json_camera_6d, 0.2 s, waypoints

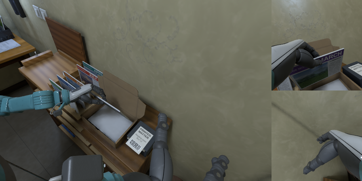R 93 85 238, 50 -53 69, 80 59 -12, 96, tips 15 -12 123, 21 106 124, 4 106 125. L -150 46 632, 71 49 51, -52 85 -9, 0, tips 15 -41 124, 21 -56 125, 5 -54 125. Base. Camera 700, 6 -69 -72
{"right": {"position": [0.093, 0.085, 0.238], "rotation": [0.346, -0.603, -0.718, 0.796, 0.594, -0.115], "gripper": 0.096, "thumb": [0.015, -0.012, 0.123], "index": [0.021, 0.106, 0.124], "middle": [0.004, 0.106, 0.125]}, "left": {"position": [-0.150, 0.046, 0.632], "rotation": [0.479, 0.205, -0.854, -0.521, 0.849, -0.089], "gripper": 0.000, "thumb": [0.015, -0.041, 0.124], "index": [0.021, -0.056, 0.125], "middle": [0.005, -0.054, 0.125]}, "base": [0.000, 0.000, 0.000]}

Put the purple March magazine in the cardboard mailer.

{"right": {"position": [0.093, 0.085, 0.238], "rotation": [0.346, -0.602, -0.720, 0.795, 0.596, -0.117], "gripper": 0.096, "thumb": [0.015, -0.012, 0.123], "index": [0.021, 0.106, 0.124], "middle": [0.004, 0.106, 0.125]}, "left": {"position": [-0.148, 0.057, 0.638], "rotation": [0.469, 0.220, -0.856, -0.511, 0.858, -0.059], "gripper": 0.000, "thumb": [0.017, -0.059, 0.117], "index": [0.020, -0.045, 0.121], "middle": [0.005, -0.048, 0.122]}, "base": [0.000, 0.000, 0.000]}
